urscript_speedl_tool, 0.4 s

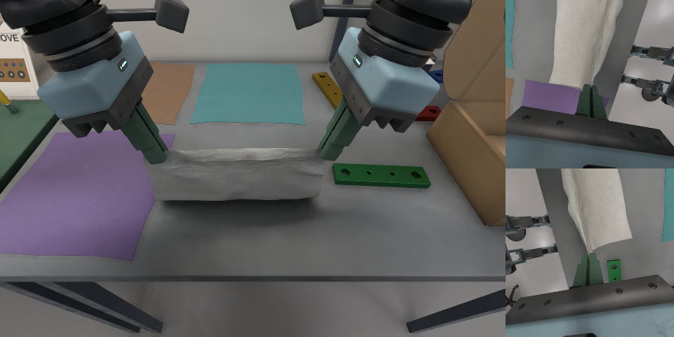R 98 222 221, -23 97 -6, -3 5 100, 2. L -122 224 217, 22 97 -5, 2 -6 -100, 3. Base. Head 0 50. Camera 346, 0 77 64, 100 0 0

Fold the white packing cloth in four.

speedl(in_tool([0.017, 0.076, 0.036, 0.28, -0.10, -0.03]), a=5) # right
rq_move(255) # right
speedl(in_tool([-0.025, -0.063, 0.034, -0.26, -0.11, -0.16]), a=5) # left
rq_move(255) # left
set_base([0.000, 0.000, 0.000])
set_head([0.00, 0.00])
